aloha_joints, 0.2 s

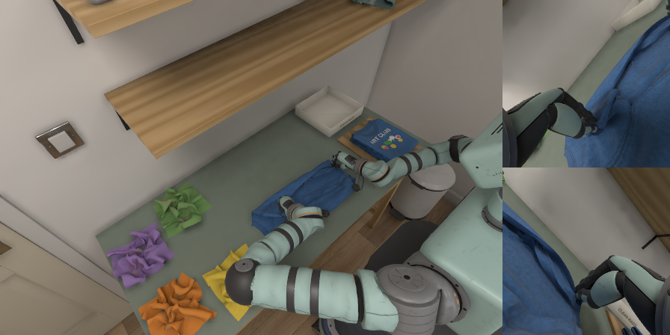R joints 38 46 -59 116 2 -83 109, 522 -150 812, 53 0 -85, 85 -1 53, 0, tips 12 32 103, 18 38 104, 3 37 104. L joints 74 60 -91 124 35 -77 120, 486 144 825, 20 -3 -98, -97 15 -20, 0, tips 12 -31 105, 18 -41 105, 4 -42 106. Torso joints 217. Base. Camera 127 509 1720, 52 -35 -78, -63 -78 -7
[1.295, 1.055, -1.595, 2.164, 0.614, -1.349, 2.089, 0.00, 0.012, -0.031, 0.105, 0.018, -0.041, 0.105, 0.004, -0.042, 0.106, 0.663, 0.811, -1.034, 2.027, 0.041, -1.447, 1.901, 0.00, 0.012, 0.032, 0.103, 0.018, 0.038, 0.104, 0.003, 0.037, 0.104, 0.217, 0.000, 0.000, 0.000]

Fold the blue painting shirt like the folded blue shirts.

[1.279, 1.059, -1.596, 2.180, 0.601, -1.365, 2.101, 0.00, 0.018, -0.068, 0.084, 0.014, -0.017, 0.091, 0.004, -0.027, 0.097, 0.647, 0.811, -1.035, 2.040, 0.029, -1.456, 1.904, 0.00, 0.017, 0.064, 0.085, 0.014, 0.016, 0.090, 0.005, 0.026, 0.097, 0.217, 0.000, 0.000, 0.000]
